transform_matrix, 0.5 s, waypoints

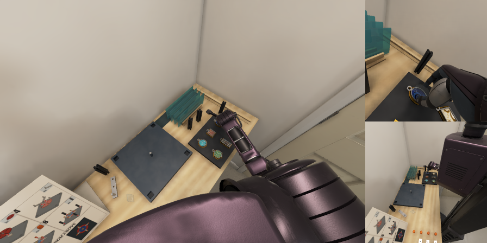R 440 -354 901, 15 9 -98, 51 -86 0, 14, tips 13 21 105, 12 57 105, 6 38 54, -8 36 48, -18 35 44. Base. Camera 115 -25 1554, 50 -17 -85, -33 -95 0
matrix: 0.848 0.508 0.150 0.440 0.500 -0.861 0.089 -0.354 0.174 0.000 -0.985 0.901; gripper: 0.014; thumb: 0.013 0.021 0.105; index: 0.012 0.057 0.105; middle: 0.006 0.038 0.054; ring: -0.008 0.036 0.048; little: -0.018 0.035 0.044
base: 0.000 0.000 0.000

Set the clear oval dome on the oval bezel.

matrix: 0.848 0.508 0.150 0.439 0.500 -0.861 0.088 -0.355 0.174 0.000 -0.985 0.886; gripper: 0.000; thumb: 0.013 0.025 0.104; index: 0.013 0.053 0.104
